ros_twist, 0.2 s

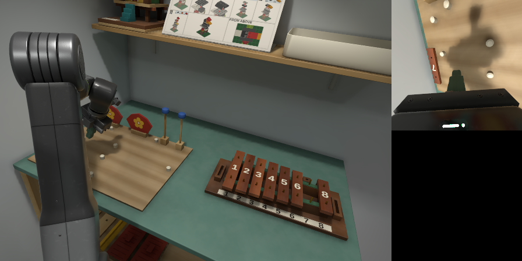R 490 393 83, 0 44 -90, 0 -90 -44, 0. Base. Camera -81 -255 606, 80 30 -51, 40 -91 9

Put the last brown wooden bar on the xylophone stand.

twist: {linear: {x: -0.037, y: 0.236, z: -0.010}, angular: {x: 0.13, y: 0.01, z: -0.02}}
gripper: {position: 0.000}
cmd_vel: {linear: {x: 0.000, y: 0.000}, angular: {z: 0.00}}
